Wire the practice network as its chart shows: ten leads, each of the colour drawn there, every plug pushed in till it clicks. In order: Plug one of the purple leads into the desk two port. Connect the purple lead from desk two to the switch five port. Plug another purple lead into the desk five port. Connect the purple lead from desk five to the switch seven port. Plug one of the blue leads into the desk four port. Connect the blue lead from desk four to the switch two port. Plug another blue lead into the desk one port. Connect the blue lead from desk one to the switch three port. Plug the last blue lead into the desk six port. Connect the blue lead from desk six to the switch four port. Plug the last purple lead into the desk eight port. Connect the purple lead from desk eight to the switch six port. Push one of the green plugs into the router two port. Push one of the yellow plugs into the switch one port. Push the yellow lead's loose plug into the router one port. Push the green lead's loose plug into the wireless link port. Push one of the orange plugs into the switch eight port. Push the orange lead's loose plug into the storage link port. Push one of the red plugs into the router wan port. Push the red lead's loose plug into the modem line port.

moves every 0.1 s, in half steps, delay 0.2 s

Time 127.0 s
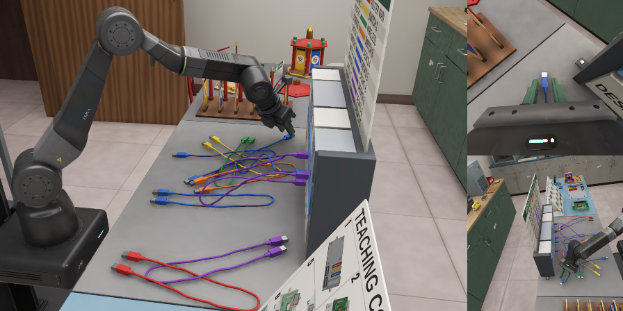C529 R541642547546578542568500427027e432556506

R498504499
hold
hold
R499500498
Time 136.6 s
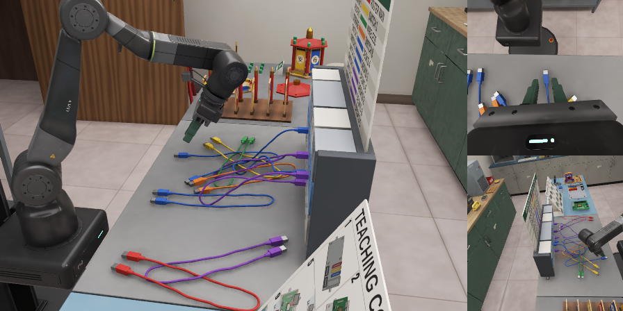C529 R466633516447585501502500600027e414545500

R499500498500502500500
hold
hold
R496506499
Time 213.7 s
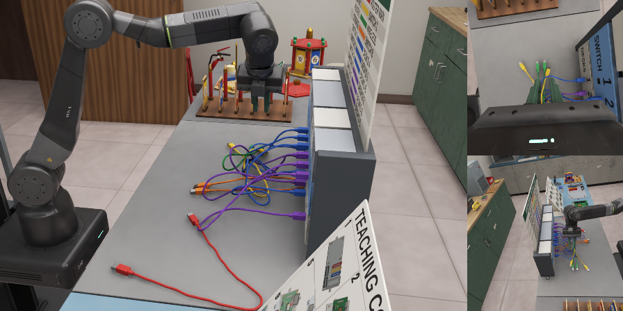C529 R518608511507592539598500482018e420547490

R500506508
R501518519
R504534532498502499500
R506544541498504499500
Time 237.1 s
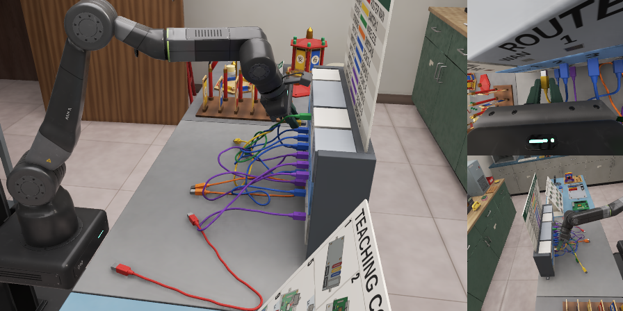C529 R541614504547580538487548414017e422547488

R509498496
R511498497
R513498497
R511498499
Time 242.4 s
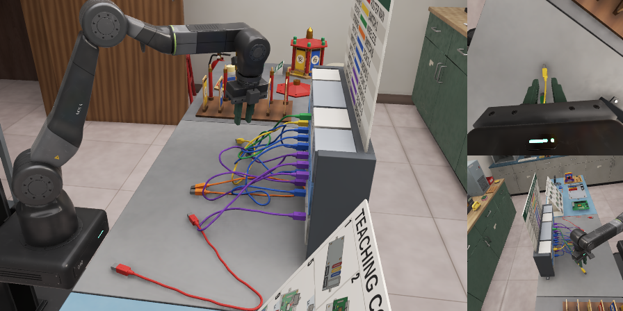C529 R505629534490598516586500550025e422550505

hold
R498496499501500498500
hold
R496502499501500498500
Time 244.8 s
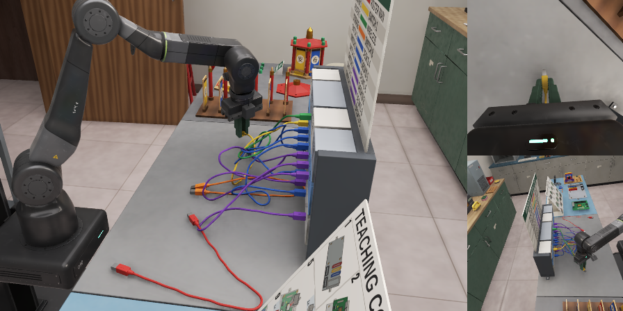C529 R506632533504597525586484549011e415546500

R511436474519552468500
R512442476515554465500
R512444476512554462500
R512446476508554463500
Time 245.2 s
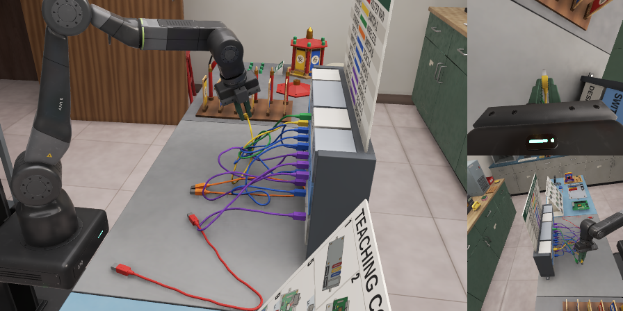C529 R508619528528591531592465519011e404540495

R510450476503550464500
R512454476499546465500
R513458474496542468500
R513462474495542470500
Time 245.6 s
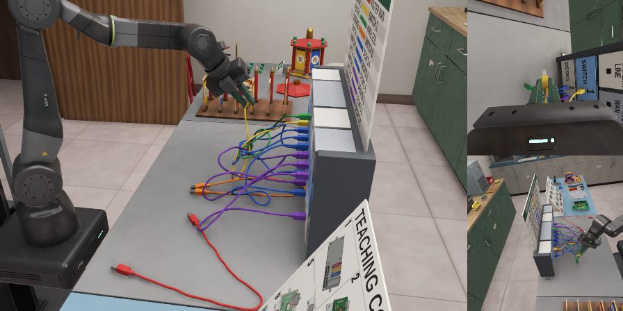C529 R511608523561577519579442483011e389537491

R514464471491542471500
R519462466485544469500
R523462459480548466500
R525466453476552467500
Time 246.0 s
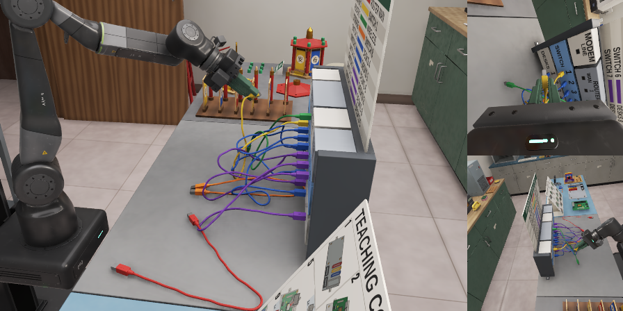C529 R514600518578562494556425464011e387536491

R526470447471554470500
R527476443468554473500
R528484441464554478500
R528492439461554484500
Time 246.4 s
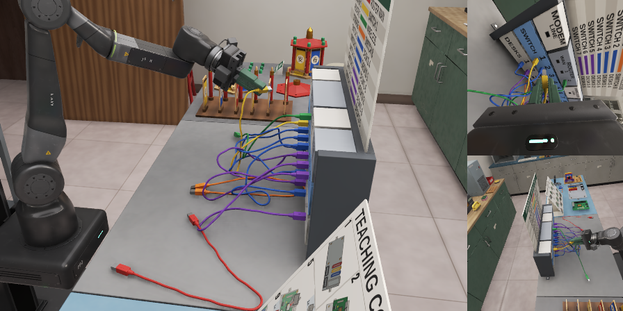C529 R519593508581539455524410464011e396539497

R533496436459554489500
R538502435462548494500
R545514439473536499500
R546522452484522500500
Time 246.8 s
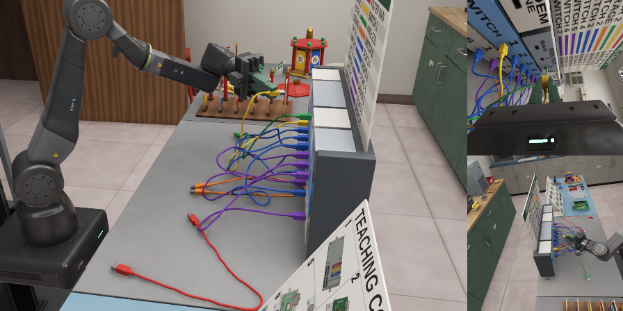C529 R526591496559512420502401486011e417547506

R537520470
R522514487
R509504496
hold
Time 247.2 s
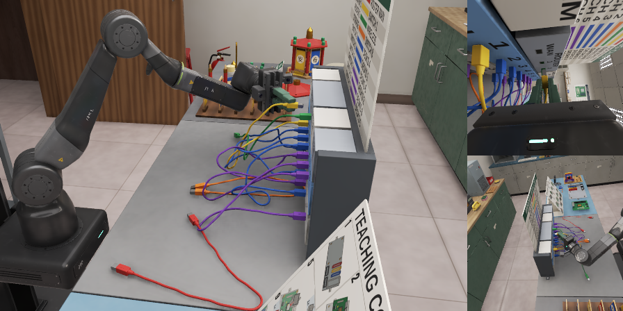C529 R535595486543500410500400500011e433557508

R499498498
hold
R497498497
hold
R501498496
R504498493
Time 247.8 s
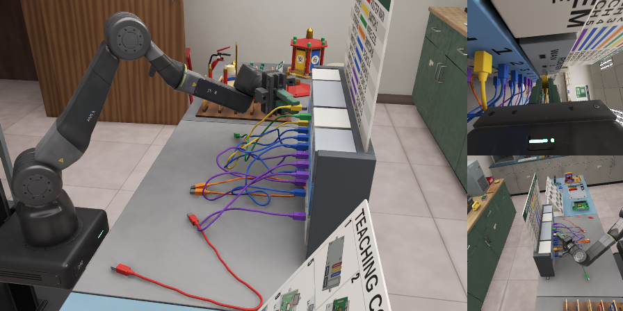C529 R537596486544500410500400500011e434558508

R506496491
R508496494
R509498496
R509500496
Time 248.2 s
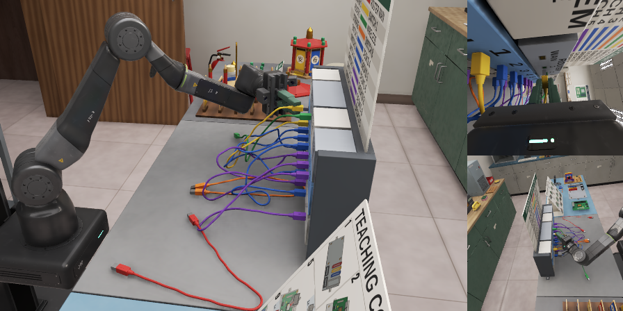C529 R538595485544500410500400500011e435559508

R509498496
R511498497
R513498497
R511498497
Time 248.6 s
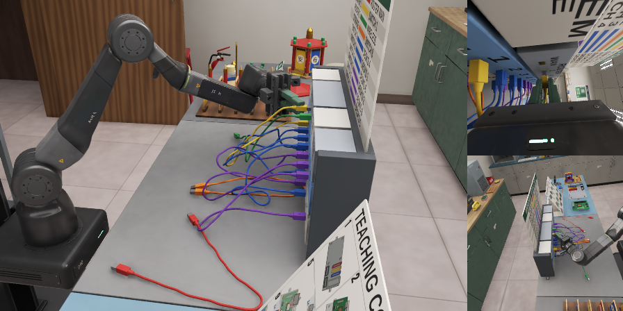C529 R540595485544500410500400500011e437560508

R511500497
R511500497
R512500495
R514500495
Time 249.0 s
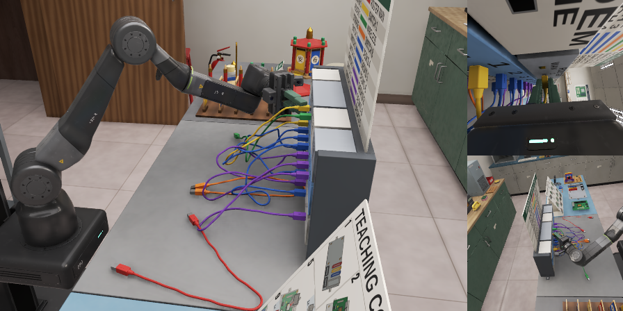C529 R541595485543500410500400500011e438561508

R514500495
R514500495
R516502494
R520502495
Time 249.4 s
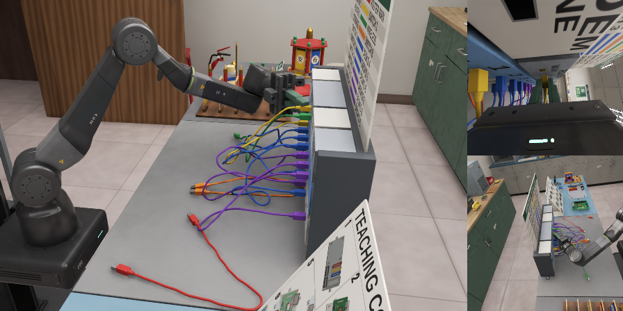C529 R542595485543500410500400500011e439562508

R522502493
R520502495
R516502496
R512500495
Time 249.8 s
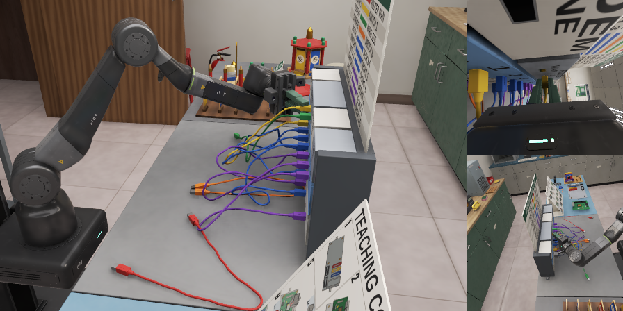C529 R542595485542500409500400500011e439562508

R507500496
R501500496
R499500498
hold
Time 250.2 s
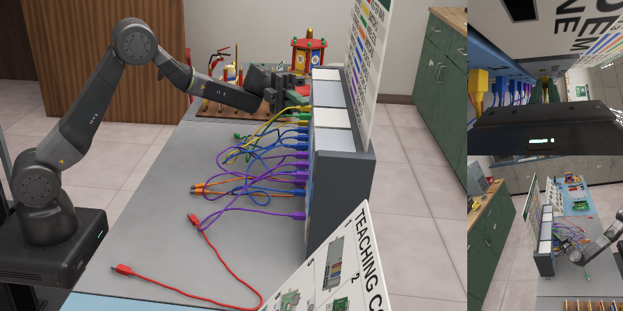C529 R542595485543500410500400500011e439562508

R499498498
hold
hold
R499500498500500500514
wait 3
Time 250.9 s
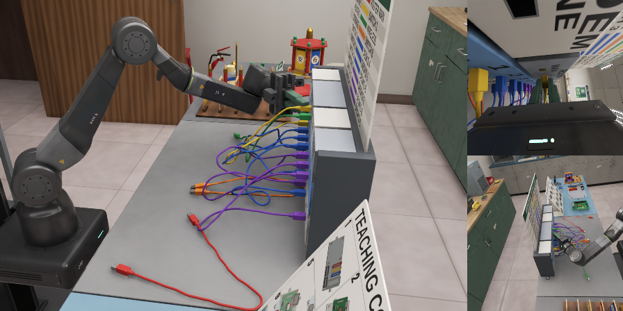C529 R542595484544500410499400500011e438561508

R496496499
R496496499
R492498506
R487498519
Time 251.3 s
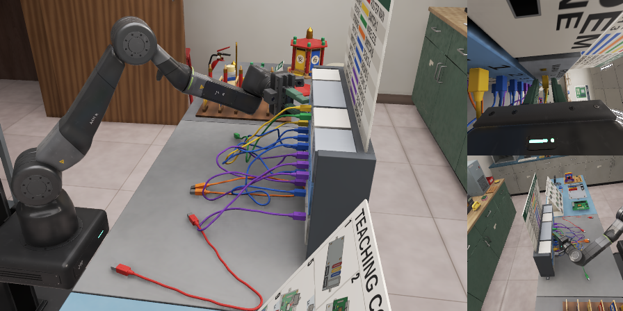C529 R542595484544500410500400500025e438561508

R478494544504496501500
R468492568511488499500
R461488579521476499500
R463488577533462500500
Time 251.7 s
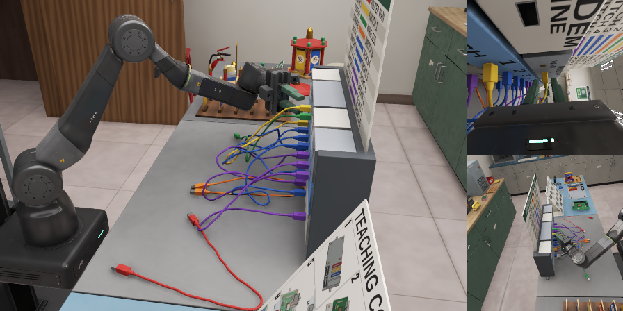C529 R538595493547503412500400497025e434559511

R465488569540454504500
R465494563543452509500
R465500561542450513500
R464506559541450517500
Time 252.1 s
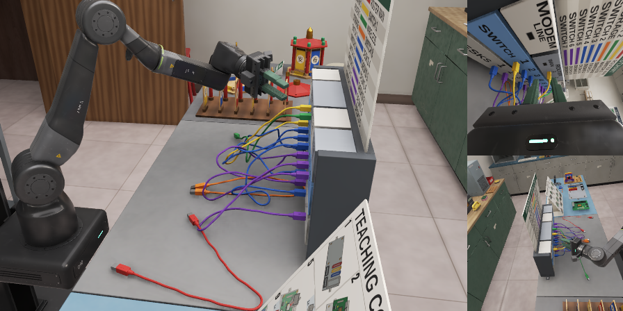C529 R531593508568522430506403475025e419550509

R461510556540450523500
R460514551537450526500
R460518550532452529500
R461520548529454530500
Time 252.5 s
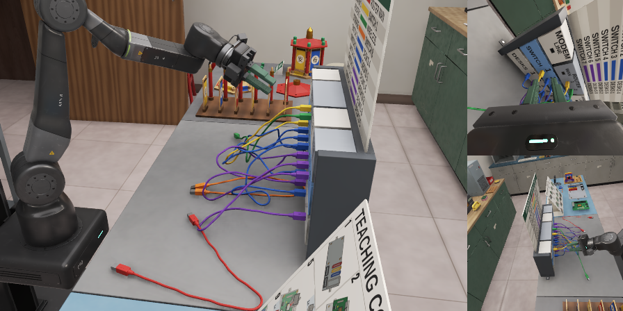C529 R524595520582548469532417454025e401540501

R463522546524454533500
R464524542520454534500
R465532540518454536500
R463538540515452539500
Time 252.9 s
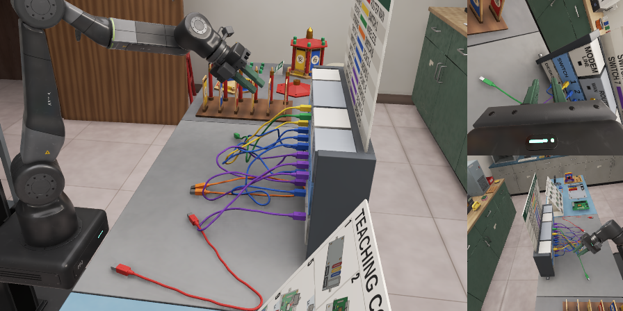C529 R515600531570571511568439458025e390537494

R465544538512450542500
R468550535507448543500
R470556527503448544500
R474562520499448545500
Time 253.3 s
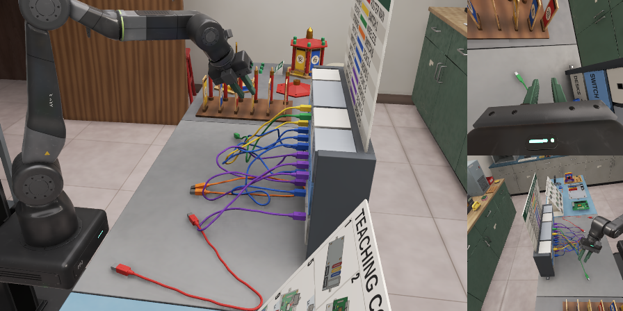C529 R509608538543583535590462479025e394538494

R478570513496452540500
R481582509493458535500
R484578504493470525500
R489560501496484514500
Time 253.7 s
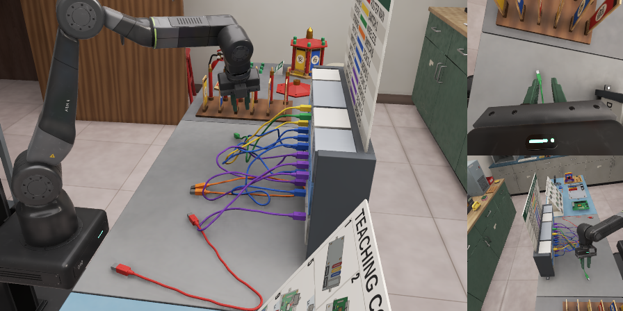C529 R504622543503591542599491514025e412544499

R492532500
R494512498
hold
hold
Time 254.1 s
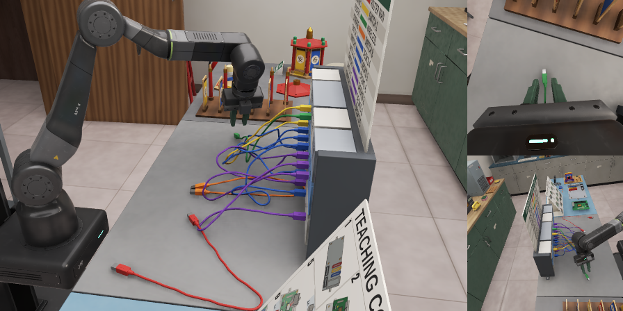C529 R502633544490591540597500524025e421549502

hold
R499508498496500499500
R497520497490500497500
R496534499486500496500
R498540501486500496500
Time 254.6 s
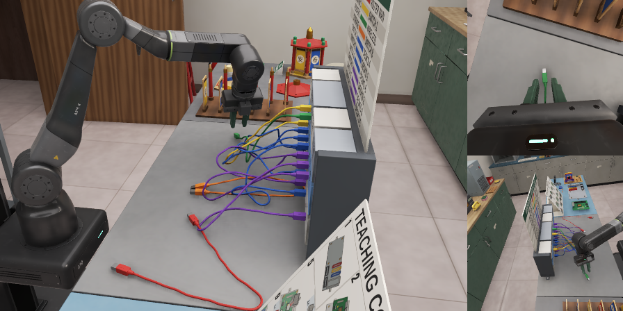C529 R502634543491592538597500524025e421549503

R497534505490500497500
R495524505
R497516503
R497510503500500500475
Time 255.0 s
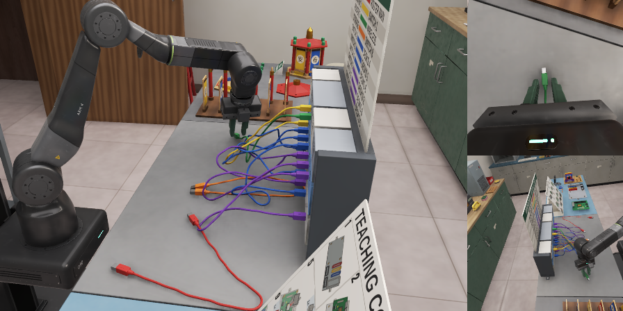C529 R502642544492595530597500524025e423550506

R498504501
hold
hold
hold
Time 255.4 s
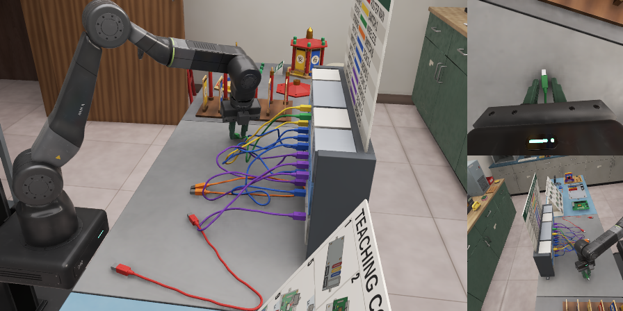C529 R502644545492595530597500524025e423551507

hold
R496496499
R497482497
R498462493
R498436483
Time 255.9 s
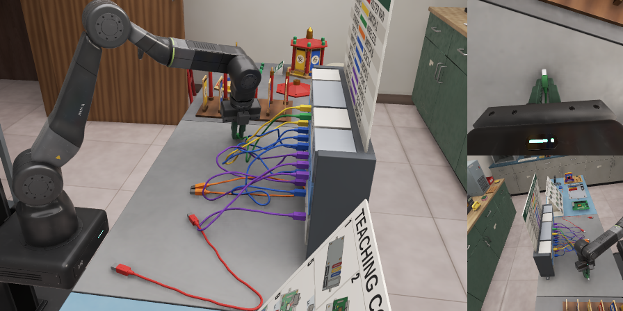C529 R502644545492595530597500524011e423550506

R501416471501504502500
R501406457501516513500
R500406446500526523500
R499414442502538532500
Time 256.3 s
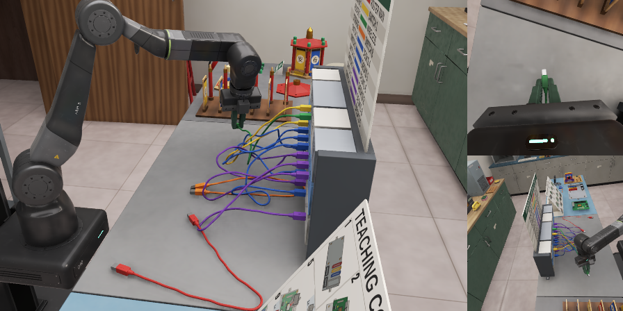C529 R502632542492595530597501523011e420548504

R499420440505548536500
R500428438510552540500
R500434438512552540500
R499442434517550539500
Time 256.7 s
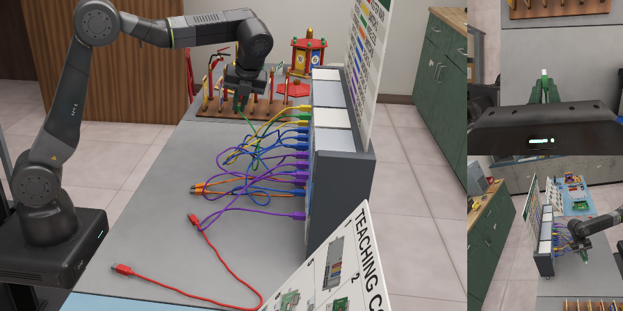C529 R502613530481592535598521497011e421548498

R499444432519552536500
R501450426522552533500
R501456424525552531500
R504466422527552530500
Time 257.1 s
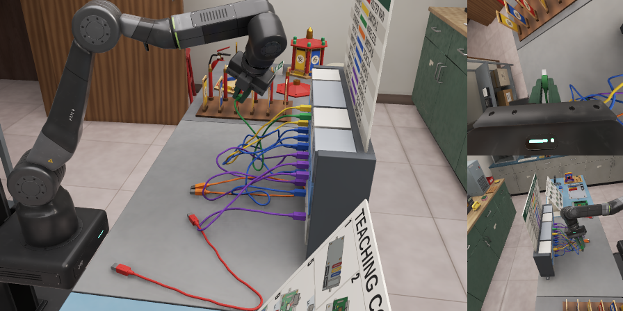C529 R503599514474578557577553463011e424548485

R504472420528554528500
R505480419531554525500
R505484417532554521500
R510490416535554517500
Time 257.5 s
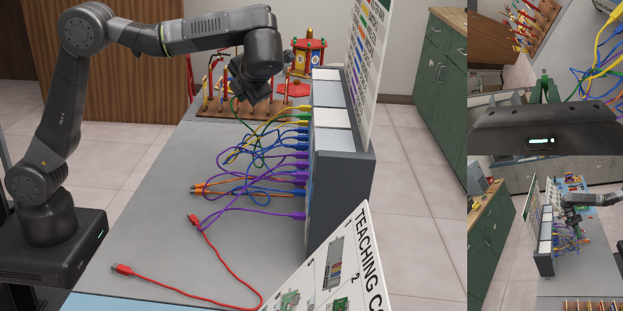C529 R504592497487559579545575452011e421547474

R512492416535552515500
R515494419536552514500
R521494421537554510500
R529496423537554508500
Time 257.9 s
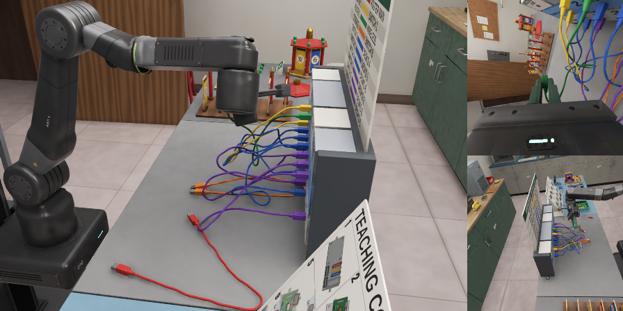C529 R506590479514536592517591461011e415546465

R538500425536554505500
R550504426535552501500
R560506427533546498500
R569514444523534498500
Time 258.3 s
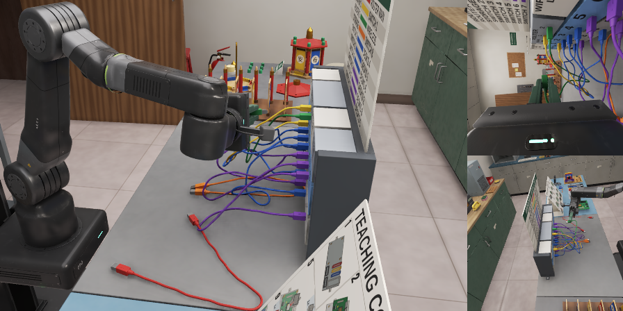C529 R514590462549513586501599485011e412546458

R572522463513520499500
R556520484
R535516493502502501500
R513506499500502500500
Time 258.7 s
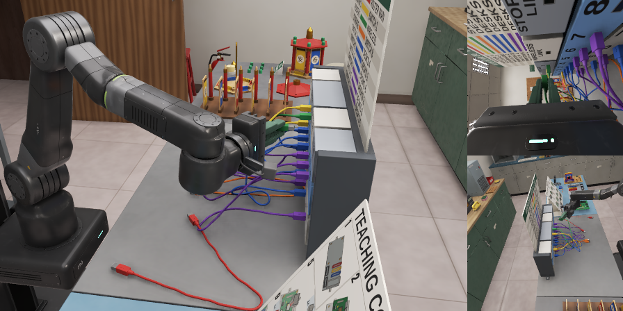C529 R527593452566501575500600499011e417550454

R502502501
hold
hold
hold
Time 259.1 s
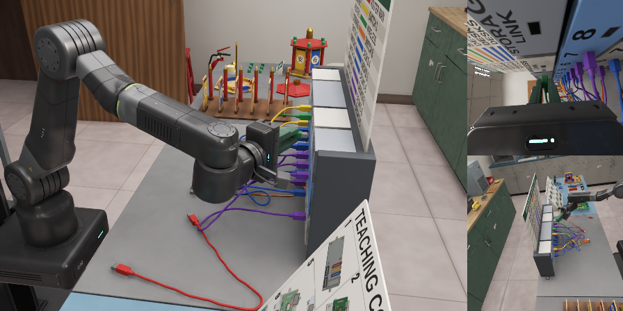C529 R532596451567500574500600500011e421552452

hold
R497498503
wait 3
R501498502
R505496503
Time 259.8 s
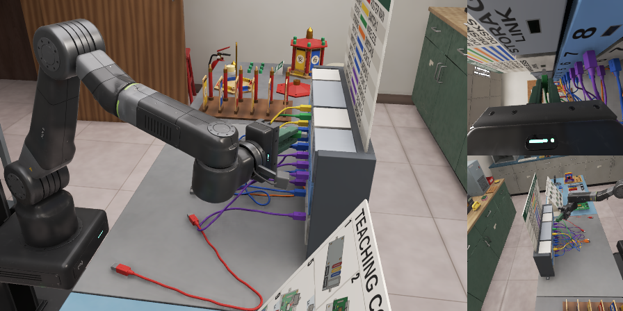C529 R532596451567500574500600500011e421552452

R509496504500502500500
R510498503
R510498501
R509498498
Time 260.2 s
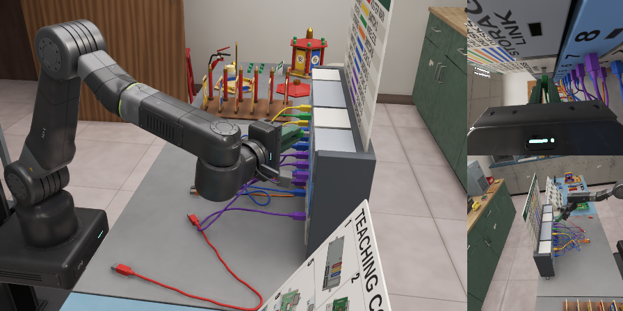C529 R533595451568500574500600500011e421552452

R508498500
R510498501
R513498499
R511498499
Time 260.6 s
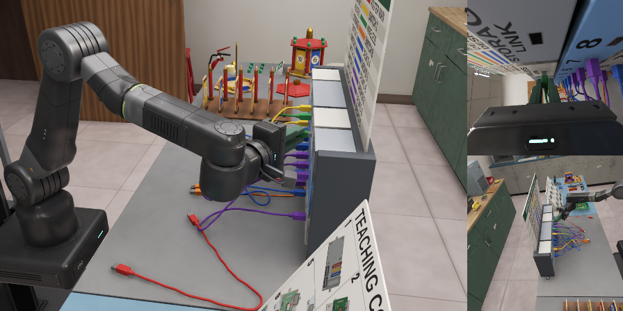C529 R536595451568500574500600500011e423553452

R510498501
R510500501
R510500501
R512500501
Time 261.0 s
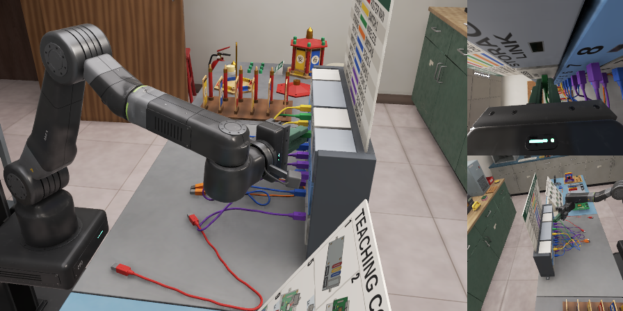C529 R537595451567500574500600500011e424554452

R513500499
R516500500
R519500499
R521500499
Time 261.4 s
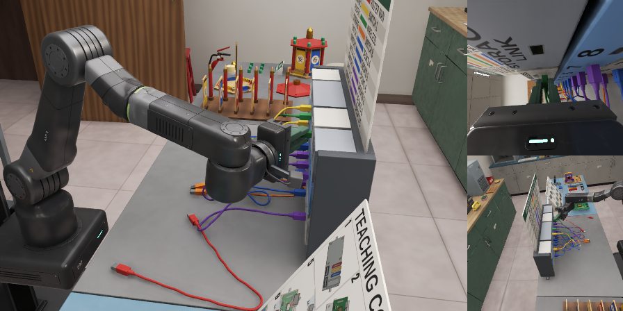C529 R537595451567500575500600500011e425555451

R523502498
R521500499
R516500500
R512500501
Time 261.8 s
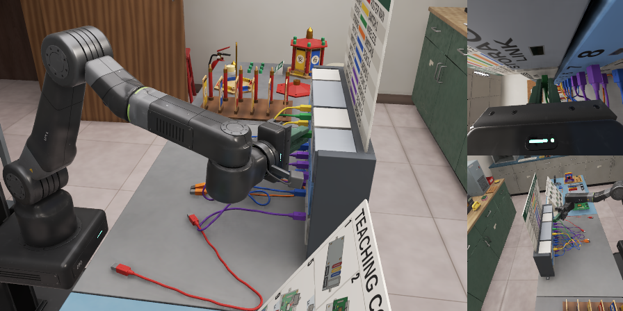C529 R537595451566500575500600500011e426555451

R506500502
R501500502
R499498502
R499498502500502500500
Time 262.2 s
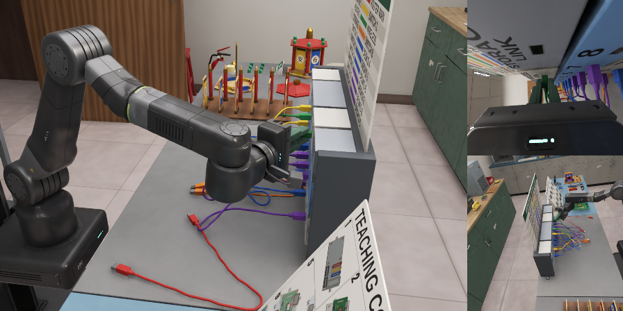C529 R537595451567500574500600500011e425554451

hold
hold
R499498502500502500513
hold
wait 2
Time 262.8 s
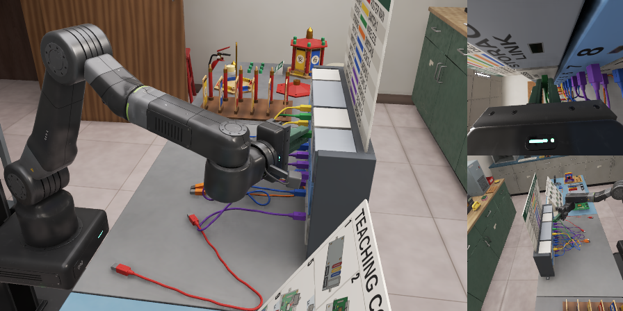C529 R537595451568500574500600500011e424554452

R494498498
R483498487
R470492473
R456472464
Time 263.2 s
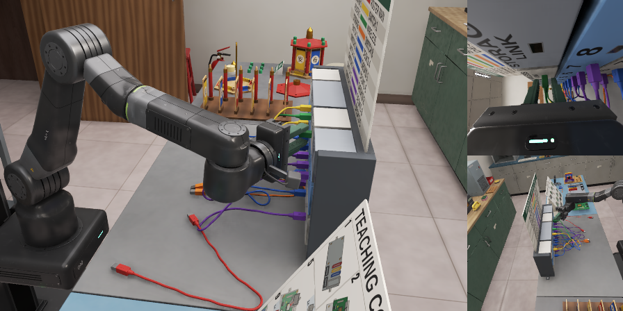C529 R536595449568500573500600500024e423554451

R449452466498500499500
R446440484492498500500
R448444507481498503500
R448466524461498506500
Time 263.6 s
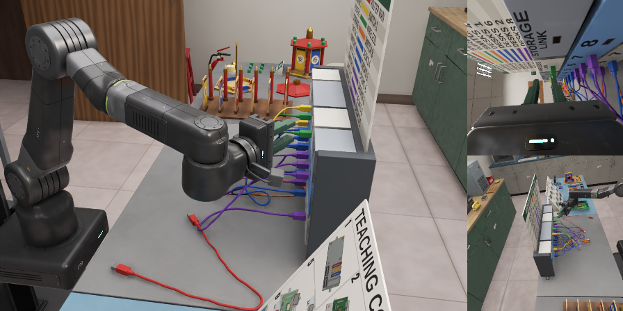C529 R527589443568501573500600499024e418551451

R446490531444496508500
R448506532435496510500
R453514531433494511500
R455516532433490511500
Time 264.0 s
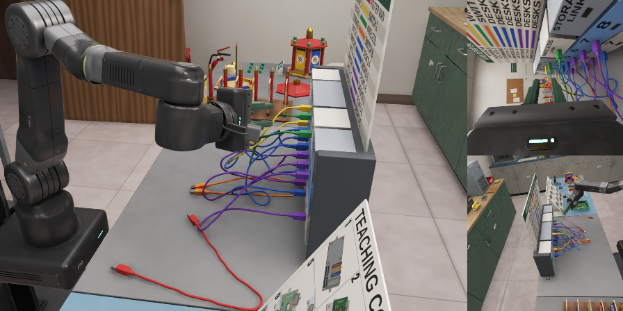C529 R516583447566527571496595468024e406544460

R457514528437480510500
R462512525447466507500
R470510521456452503500
R475508516463444501500
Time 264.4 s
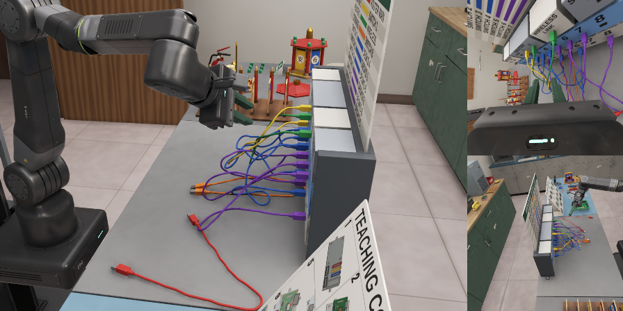C529 R507586454556561556496569428024e396539471

R478508515468440498500
R479506515470440494500
R479506515471440492500
R477504517470440490500
